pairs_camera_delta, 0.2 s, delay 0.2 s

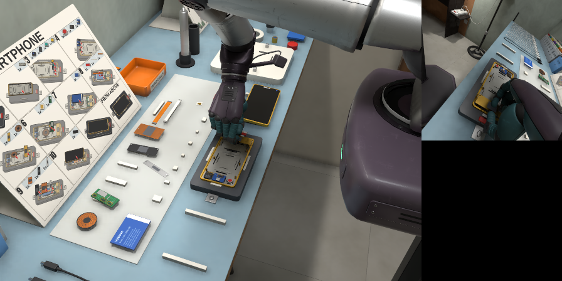R 62 -4 998, 11 77 62, -33 62 -71, 1, tips 18 35 106, 18 59 107, 7 43 74, -10 40 66, -22 40 59. Camera 674, 1 -75 -66

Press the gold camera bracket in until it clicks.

position x=+0 y=-1 z=+0 rotation rx=+0.1 ry=+0.0 rz=+0.0 grip=+1 thumb thumb_x=+0 thumb_y=+0 thumb_z=+0 index index_x=-1 index_y=+2 index_z=+2 middle middle_x=+0 middle_y=+0 middle_z=+0 ring ring_x=+0 ring_y=+0 ring_z=+0 little little_x=+0 little_y=+0 little_z=-1
